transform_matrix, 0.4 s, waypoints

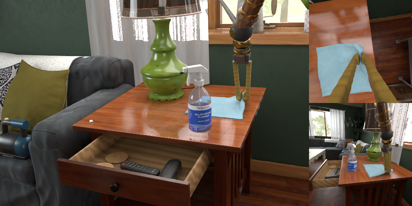R 868 541 678, 20 -1 -98, -1 -100 0, 4. Camera -645 274 1188, 85 41 -33, 41 -91 -7
matrix: 0.980 -0.010 0.197 0.868 -0.009 -1.000 -0.005 0.541 0.197 0.003 -0.980 0.678; gripper: 0.004

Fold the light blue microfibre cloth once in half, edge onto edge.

matrix: 0.961 -0.001 0.278 0.867 0.000 -1.000 -0.005 0.543 0.278 0.004 -0.961 0.691; gripper: 0.000
